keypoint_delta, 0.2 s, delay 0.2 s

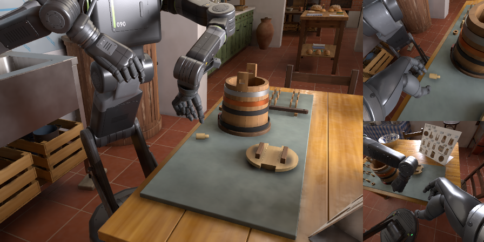R -144 212 785, 12 79 60, 88 19 -43, 39, tips 15 10 125, 15 83 126, 6 43 74, -10 40 66, -21 39 60. L 43 406 930, 33 94 5, 48 -12 -87, 40, tips 15 -20 124, 23 -74 125, 6 -75 126, -10 -40 66, -22 -39 60. Base. Camera 1315, -1 41 91, 100 2 0

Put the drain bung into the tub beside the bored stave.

R500500500496500501504501498t500500500i500500500m500501500r499500500l500501499 L502508524493500482523493504t500500500i500500500m500499500r500500500l500500500 B500500500
